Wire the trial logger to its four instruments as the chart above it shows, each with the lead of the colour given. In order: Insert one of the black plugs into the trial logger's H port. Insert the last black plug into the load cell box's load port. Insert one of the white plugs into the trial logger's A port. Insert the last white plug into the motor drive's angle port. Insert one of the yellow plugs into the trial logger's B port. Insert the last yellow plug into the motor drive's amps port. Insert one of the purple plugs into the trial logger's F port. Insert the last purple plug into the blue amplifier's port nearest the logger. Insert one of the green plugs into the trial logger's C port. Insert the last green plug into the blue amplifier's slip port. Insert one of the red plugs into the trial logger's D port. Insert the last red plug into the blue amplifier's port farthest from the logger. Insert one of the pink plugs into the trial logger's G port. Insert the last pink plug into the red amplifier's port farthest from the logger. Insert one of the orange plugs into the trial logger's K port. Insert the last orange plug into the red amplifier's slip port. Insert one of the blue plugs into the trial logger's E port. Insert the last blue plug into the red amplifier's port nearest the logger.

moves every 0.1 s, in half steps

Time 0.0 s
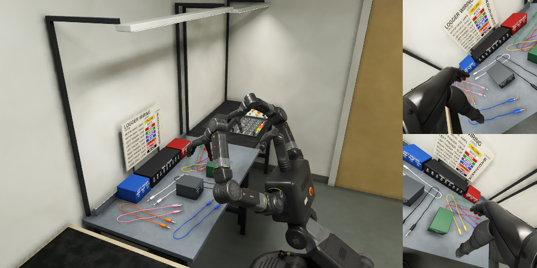C525 R545702690500600500415500552096t515488623i521606624m504606625r487607622l472604602e620694719 L496700601500600500585500448096t515512623i521394624m504394625r487393622l472396602e525706533

R503498500 L503498500
R504494498 L503494500
R506484500e496494502 L506484500e493496507
R507474498501500501500e496486502 L508472497501500501500e489490509
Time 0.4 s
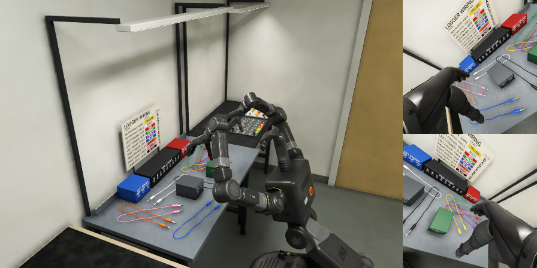C525 R545700690500600500415500552096t515488623i521606624m504606625r487607622l472604602e619694719 L496698601500600500585500448096t515512623i521394624m504394625r487393622l472396602e524706534

R508464497e499476499 L508462497e493478507
R508458497e501468496 L507458498e496470507
R506448500e502458491 L506450500499500501500e499460510
R503444500499500501500e502454489 L504442501e502454513
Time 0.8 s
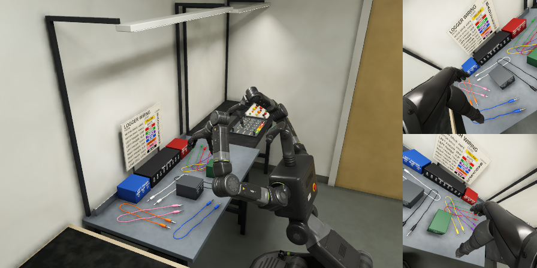C525 R546691689500600501415499552096t515488623i521606624m504606625r487607622l472604602e620687718 L497688600499600501585501448096t515512623i521394624m504394625r487393622l472396602e523699536

R503446500e502456489 L503446500e503456511
R501452501e504458490 L503452500e505460507
R501456501e504460493 L503456500e504462504
R501456501501500501500e505458491 L501454501e506460503
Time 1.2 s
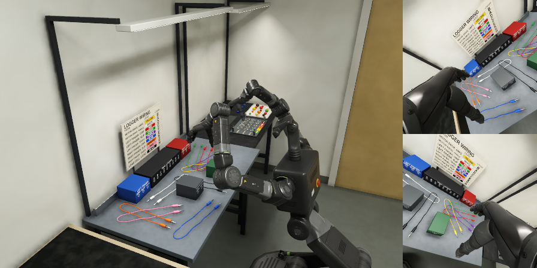C525 R546681689499600500415499552096t515488623i521606624m504606625r487607622l472604602e621678716 L498678600499600500585501448096t515512623i521394624m504394625r487393622l472396602e524691537

R503458500e507458493 L503456503e506460503
R503458500e505458491 L503456503e506460503
R503458500500500500500e504460493 L503458500e504462501
R501454501e505456491 L501454501e506460503
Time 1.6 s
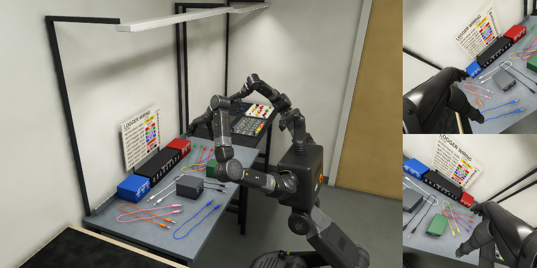C525 R546672689499600500415499552096t515488623i521606624m504606625r487607622l472604602e622669714 L497670600499600500585501448096t515512623i521394624m504394625r487393622l472396602e526682538

R501454501e505456491 L501454501e504458504
R501456501e505456491 L501454501e506460503
R503456503e504458493 L501454501e504460504
R503456503e504458493 L501456501e504460504
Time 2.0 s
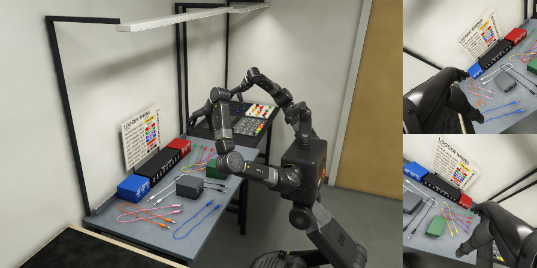C525 R546663690499600500415499552096t515488623i521606624m504606625r487607622l472604602e623660712 L497660600499600500585501448096t515512623i521394624m504394625r487393622l472396602e527673539

R501456501e502458491 L503456503e503462506
R501458501e503460494 L501458501e503462506
R501460501e503460494 L501458501e502462504
R501458501500500500500e503458494 L501458501e502462504
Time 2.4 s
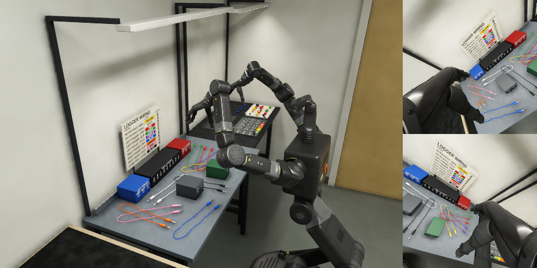C525 R545655690499600500415499552096t515488623i521606624m504606625r487607622l472604602e623652711 L497652601499600500585501448096t515512623i521394624m504394625r487393622l472396602e528665540

R501456501e501456493 L501454501500500500500e502460507
R503454500e501458493 L501454501e502460507
R503456500500500500500e500460494 L501456501e500462508
R501458501e501460496 L503458500e499464507
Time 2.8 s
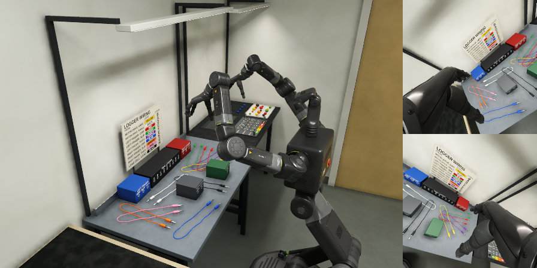C525 R545647690500600500415500552096t515488623i521606624m504606625r487607622l472604602e624643709 L496644601500600500585500448096t515512623i521394624m504394625r487393622l472396602e528657541

R501458501e500460497 L503456500e499464510
R501458501e500460497 L501458501e498464509
R503466503499500499500e500464503 L503466503e497468503
R503474503e502472504 L503474503500500500500e499474499
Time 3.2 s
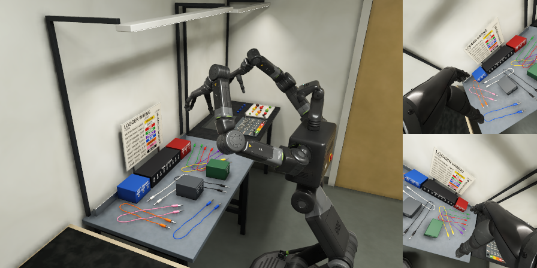C525 R545639690500600500415500552096t515488623i521606624m504606625r487607622l472604602e624635709 L496636601500600500585500448096t515512623i521394624m504394625r487393622l472396602e528650543

R504484501e500484503 L503484500e500484497
R503494500 L503494500
hold
hold
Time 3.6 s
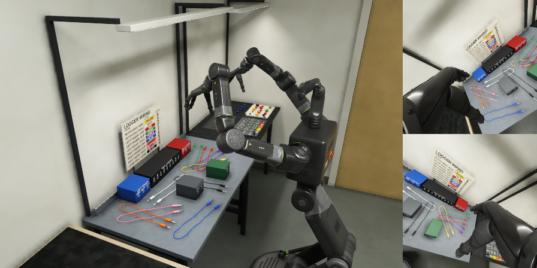C525 R545639690500600500415501552096t515488623i521606624m504606625r487607622l472604602e624633710 L496636601500600500585500448096t515512623i521394624m504394625r487393622l472396602e527649542

hold
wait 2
Li499500500m500504500
Li498500500m500524497r500516501l500505502
Li496500500m501551480r500543492l502529507
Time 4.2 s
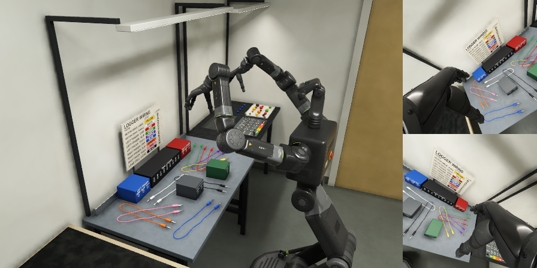C525 R545638690500600500415500552096t515488623i521606624m504606625r487607622l472604602e624633709 L496635601500600500585500448095t515512623i520394624m504410624r487403623l472399604e527649542

Li495500500m502555456r502562465l506558491
Lm502534457r503548448l507558463
Lm501512473l505533455
Ll501507467
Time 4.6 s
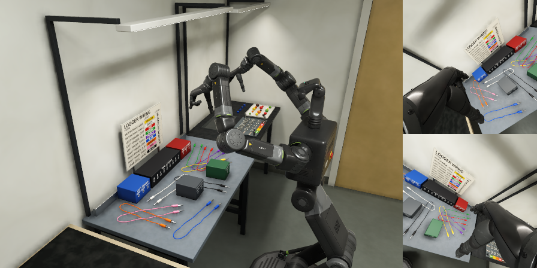C525 R545638690500600500415500552096t515488623i521606624m504606625r487607622l472604602e624633709 L496635601500600500585500448071t515512623i515396624m506456579r490460572l479462568e527649542

Lm500501495l500500489
Lr500499495l500500495
Ri499500500m500496500
Ri497500500m500476497r500484501l500495502
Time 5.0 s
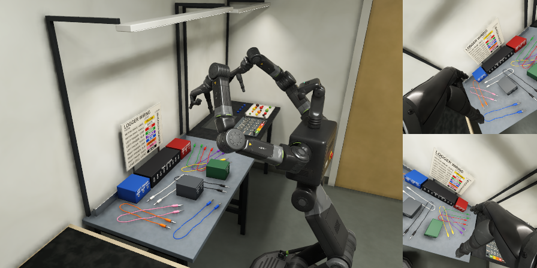C525 R545638690500600500415500552096t515488623i521606624m504606625r487607622l472604602e624633709 L496635601500600500585500448071t515512623i515396624m506456575r490460567l478461560e527649542

Ri496500500m501449480r500456492l502471507
Ri495500500m502445456r502438465l506442491
Rm502466457r503452448l507442463
Rm501488473r502478457l505467455
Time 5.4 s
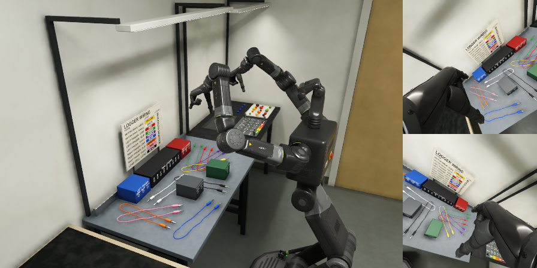C525 R545638690500600500415500552073t515488623i516605624m506546586r489543590l478546594e624633709 L496635601500600500585500448071t515512623i515396624m506456575r490460566l478461560e527649542

Rr501497480l501493467
Rm500499495r500500495l500500489
Rr500500498l501500498
Rr500501497l500500498
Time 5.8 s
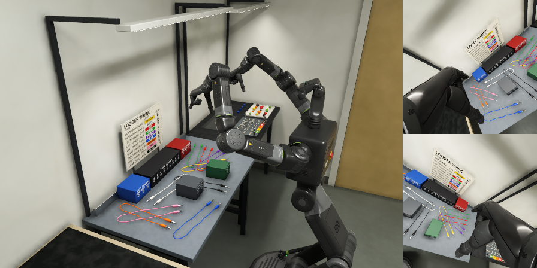C525 R545638690500600500415500552072t515488623i515605624m506544575r490539569l479538562e624633709 L496635601500600500585500448071t515512623i515396624m506456575r490460566l478461560e527649542

Rr500501497
Rr500500498l500500498
Rr500500499
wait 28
B501500498
B504498490
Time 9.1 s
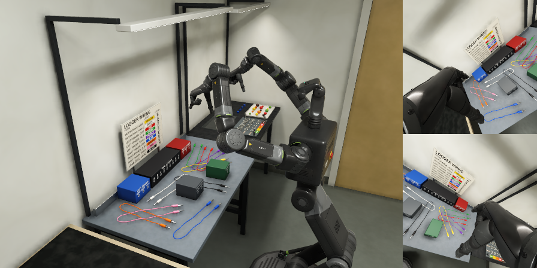C525 R545638690500600500415500552072t515488623i515605624m506544575r490540566l479539560e624633709 L496635601500600500585500448071t515512623i515396624m506456575r490460566l478461560e527649543

B509495478
B514493464
B519490452
B524488442
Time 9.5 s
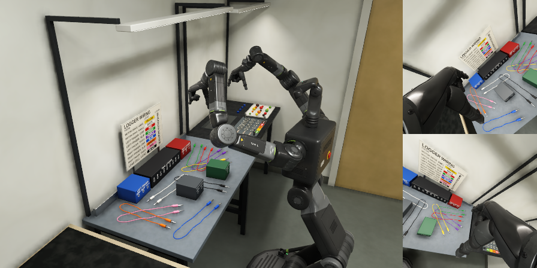C525 R551638704500600500420500561072t515488623i515605624m506544575r490540566l479539560e631633716 L494635620500600501580500440071t515512623i515396624m506456575r490460566l478461560e518648559

B527486435
B528485429
B529484426
B530483425
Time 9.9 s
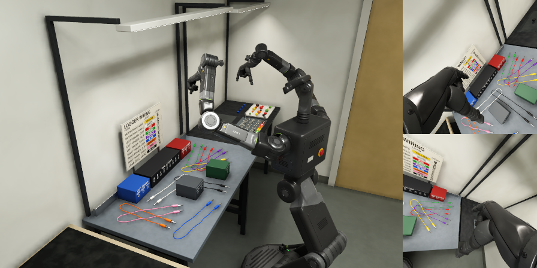C525 R567638732500600500435501576072t515488623i515605624m506544575r490540566l479539560e648633726 L493636662500600500565500424071t515512623i515396624m506456575r490460566l478461560e505648596

B529484427
B527485432
B524487438
L504496493500500500500 B521489447
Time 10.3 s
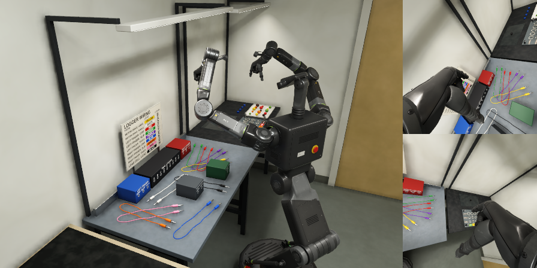C525 R589638755500600499452501588072t515488623i515605624m506544575r490540566l479539560e667633732 L502635702500600500548500412071t515512623i515396624m506456575r490460566l478461560e500648634

L504496493 B517491457
B512494470
B507497483
hold
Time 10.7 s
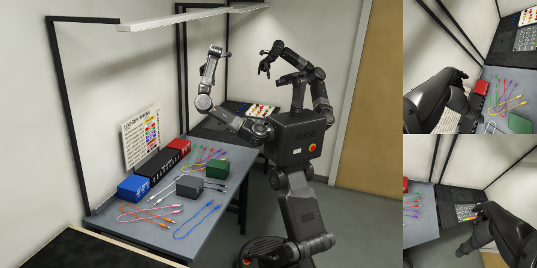C525 R601638764500600499461501592072t515488623i515605624m506544575r490540566l479539560e676633733 L510635720500600500539500408071t515512623i515396624m506456575r490460566l478461560e501648653

hold
hold
hold
hold
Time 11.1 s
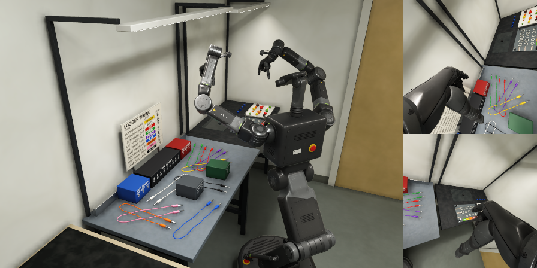C525 R600638763500600500461500592072t515488623i515605624m506544575r490540566l479539560e676633733 L509635718500600500540500408071t515512623i515396624m506456575r490460566l478461560e501648653

hold
hold
hold
hold
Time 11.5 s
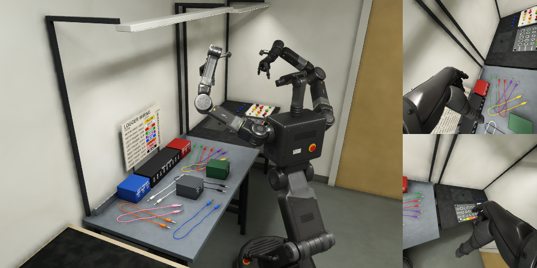C525 R600638764500600499461501592072t515488623i515605624m506544575r490540566l479539560e676633733 L509635719500600500539500408071t515512623i515396624m506456575r490460566l478461560e501648653

hold
hold
hold
hold
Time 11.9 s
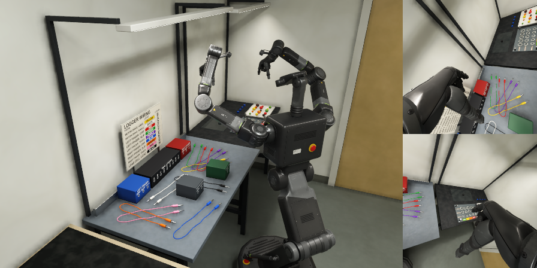C525 R600638763500600500461500592072t515488623i515605624m506544575r490540566l479539560e676633733 L509635719500600500540500408071t515512623i515396624m506456575r490460566l478461560e501648653

R498500496497498503500
R491504492496498507500
R482510487491496513500
R472514480485492519500
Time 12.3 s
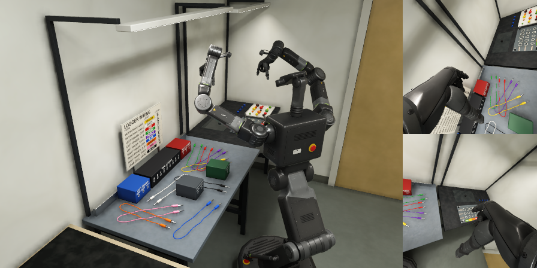C525 R599639762497600498460501591072t515488623i515605624m506544575r490540566l479539560e676635734 L509635719500600500539500408071t515512623i515396624m506456575r490460566l478461560e501648653

R463516475479490527500e506522514
R457516467473490533500e511524515
R451514456465490539500e511532518
R450508445458490543500e512540522
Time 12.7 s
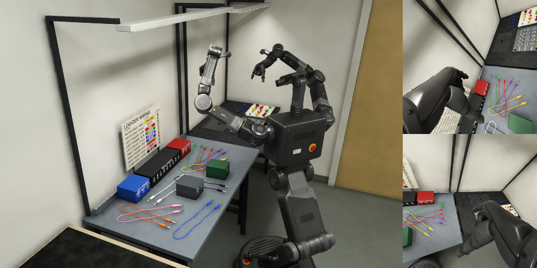C525 R589642756478596481453507588072t515488623i515605624m506544575r490540566l479539560e677640737 L509635719500600500539500408071t515512623i515396624m506456575r490460566l478461560e501648653

R451500437449492548500e514546523
R454488429440492551500e517552523
R462472426431492553500e517558523
R475454426419494554500e521562522
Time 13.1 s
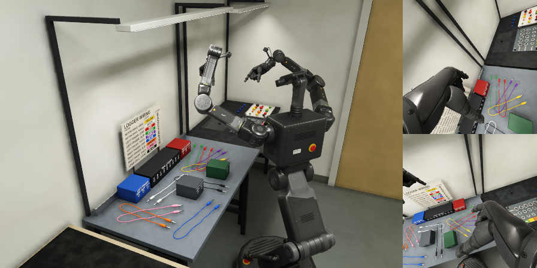C525 R577640740450565443441523578072t515488623i515605624m506544575r490540566l479539560e680650742 L509635719500600500539500408071t515512623i515396624m506456575r490460566l478461560e501648653

R491436433406496553500e525568520
R510422444396496549500e531572517
R528410463388494547500e530574514
R545404486380492543500e534578510
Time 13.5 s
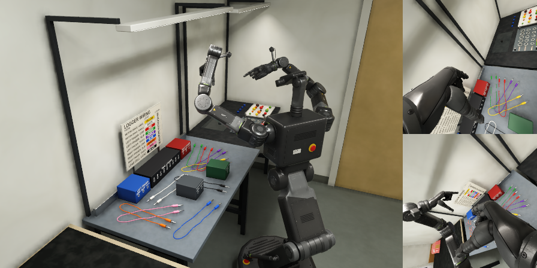C525 R577622728441494420427547550072t515488623i515605624m506544575r490540566l479539560e686663745 L509635719500600500539500408071t515512623i515396624m506456575r490460566l478461560e501648653

R560406514373490539500e532582507
R573414544367486534500e534580501
R583430572361484531500
R588454593358480529500
